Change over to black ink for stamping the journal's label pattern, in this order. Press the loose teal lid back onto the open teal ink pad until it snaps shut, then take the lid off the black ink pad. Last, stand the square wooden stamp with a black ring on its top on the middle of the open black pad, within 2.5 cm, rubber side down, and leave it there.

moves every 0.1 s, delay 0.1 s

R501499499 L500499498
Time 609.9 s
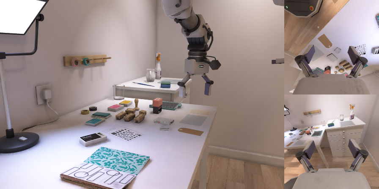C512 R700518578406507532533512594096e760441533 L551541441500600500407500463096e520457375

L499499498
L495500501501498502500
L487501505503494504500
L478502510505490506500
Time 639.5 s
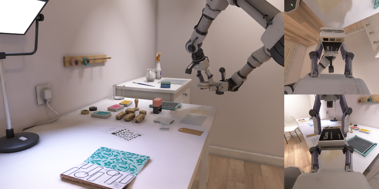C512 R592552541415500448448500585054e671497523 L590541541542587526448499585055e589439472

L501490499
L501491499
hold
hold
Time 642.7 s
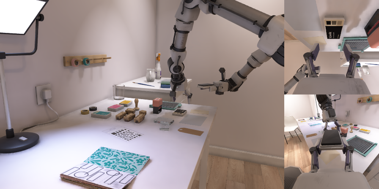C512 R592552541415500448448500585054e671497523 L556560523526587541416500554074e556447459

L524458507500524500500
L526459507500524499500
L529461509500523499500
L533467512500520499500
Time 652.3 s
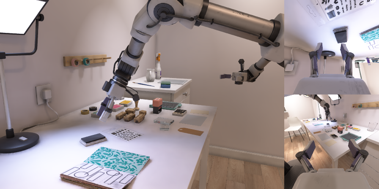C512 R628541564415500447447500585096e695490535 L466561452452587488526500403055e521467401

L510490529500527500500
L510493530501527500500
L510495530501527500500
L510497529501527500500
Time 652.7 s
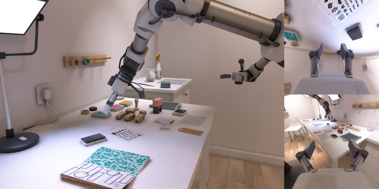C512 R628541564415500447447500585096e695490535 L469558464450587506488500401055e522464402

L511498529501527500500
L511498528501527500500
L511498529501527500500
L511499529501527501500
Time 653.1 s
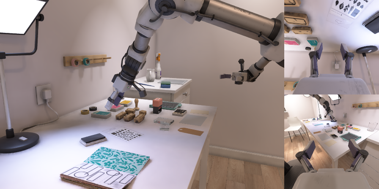C512 R628541564415500447447500585096e695490535 L473557476456587524452500412055e523463405

L511500528501527500500
L511499528501527500500
L511499528501526500500
L511500527501525500500
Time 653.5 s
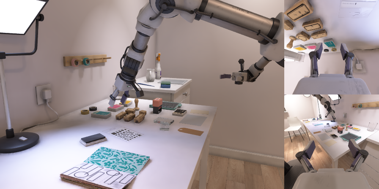C512 R628541564415500447447500585096e695490535 L477558488468586539423500436055e524461413

L510501525501524500500
L510502525501524500500
L510503525501524500500
L511505526501525500500
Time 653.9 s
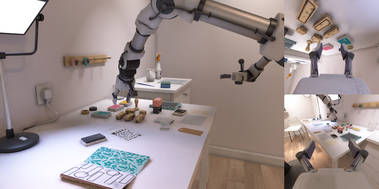C512 R628541564415500447447500585096e695490535 L480559499483587547406501465055e526463424

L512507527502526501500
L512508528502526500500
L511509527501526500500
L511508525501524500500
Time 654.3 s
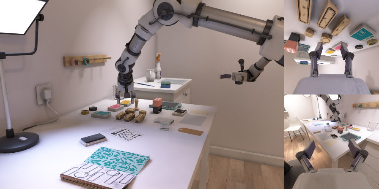C512 R628541564415500447447500585096e695490535 L484562510500586551400501500055e528469438

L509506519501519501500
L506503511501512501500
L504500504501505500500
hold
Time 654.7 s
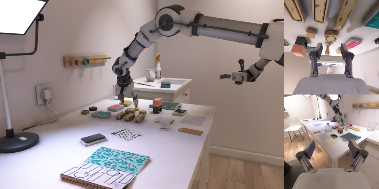C512 R628541564415500447447500585096e695490535 L487565517512586550403500523055e530475446

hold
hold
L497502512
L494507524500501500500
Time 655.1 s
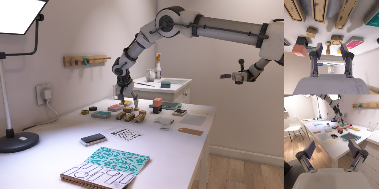C512 R628541564415500447447500585096e695490535 L487565518512585551403500523055e531477447

L495515530
L498521528500501501500
L501521518
L502517507
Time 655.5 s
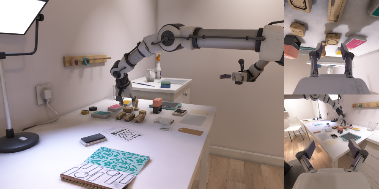C512 R628541564415500447447500585096e695490535 L484572529513586549403500525055e535495457

L502509500
L502503499501500500460
L502499499501500500460
L502499498500500501460
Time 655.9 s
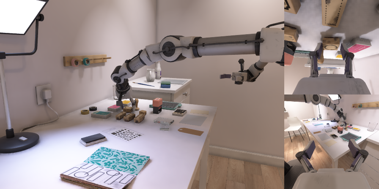C512 R628541564415500447447500585096e695490535 L484576530513585550403500525048e535499458

L502498498500500501460
L502496498500500500490
L502485498500500500490
L501472497500499500490
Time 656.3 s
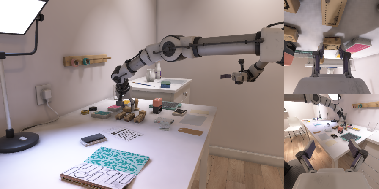C512 R628541564415500447447500585096e695490535 L484575530513586550403500525043e535496458

L499462489500493500500
L496462478500486500500
L493470467500479500500
L491483460499475500500
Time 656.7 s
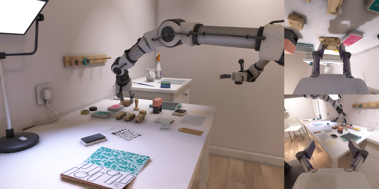C512 R628541564415500447447500585096e695490535 L483562525506585552401500512043e532475448

L490491458499473500500
L489493458499472500500
L490494461499473500500
L490495463499475500500
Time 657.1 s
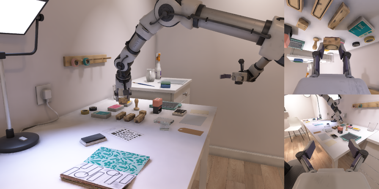C512 R628541564415500447447500585096e695490535 L478558508487585550403500474043e527464431

L491496465499477500500
L491498466499477500500
L492499466499477501500
L490499462499475501500
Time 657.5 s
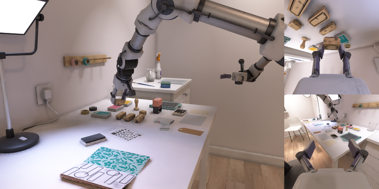C512 R628541564415500447447500585096e695490535 L475558495472586544416501445043e524462418

L489498458499473501500
L488499455499471501500
L487499455500470501500
L487499455499470501500
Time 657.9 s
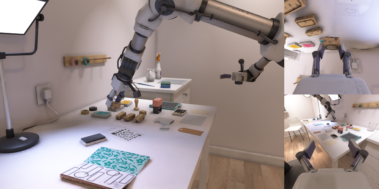C512 R628541564415500447447500585096e695490535 L470557479458585531441501419043e522465403

L487499455499471501500
L487501455499471500500
L487503454499470500500
L488504453498470500500
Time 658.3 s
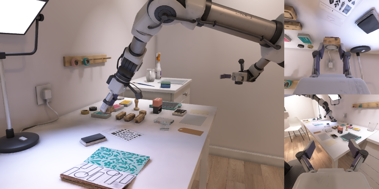C512 R628541564415500447447500585096e695490535 L466558463450585514477502403043e520471392

L488505453498470501500
L489507453498471501500
L489507454498471501500
L491506461498476500500
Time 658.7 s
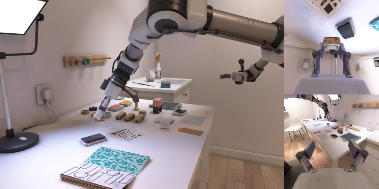C512 R628541564415500447447500585096e695490535 L461561446449586493516501401043e519478386

L494504470498482500500
L497501481499490500500
hold
L501498496
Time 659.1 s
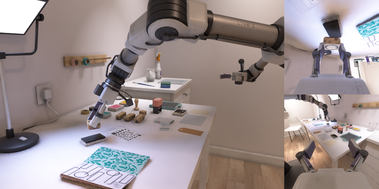C512 R628541564415500447447500585096e695490535 L459563436452586482536501407043e519481384

L502498497499499501500
L502498498
hold
hold
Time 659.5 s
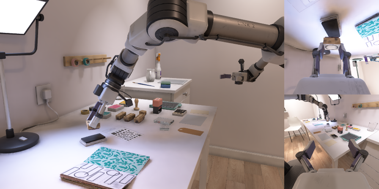C512 R628541564415500447447500585096e695490535 L459563436451585481537500407043e519480385

hold
hold
L502498498
hold
hold
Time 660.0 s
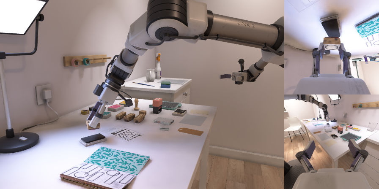C512 R628541564415500447447500585096e695490535 L459563436451585481537500407043e519480385

L501498498
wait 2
L502509498
L502520497
L502522498
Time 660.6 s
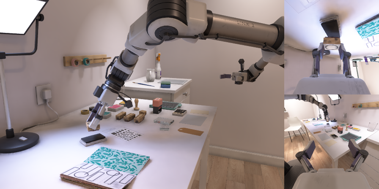C512 R628541564415500447447500585096e695490535 L458569435451585480537500407043e519479388

L502516499
L503508499
L502501498501500500513
L502498498
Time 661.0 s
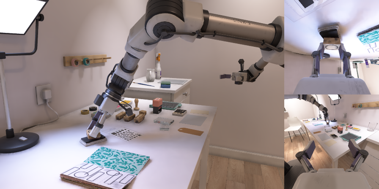C512 R628541564415500447447500585096e695490535 L459572436451585481537500407044e518479391

hold
hold
hold
hold
L501488499
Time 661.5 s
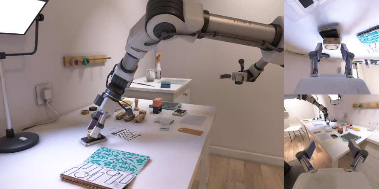C512 R628541564415500447447500585096e695490535 L459572436451585481537500407056e518479391

L502476500500500500506
L506464504
L511459509499500500519
L518458519
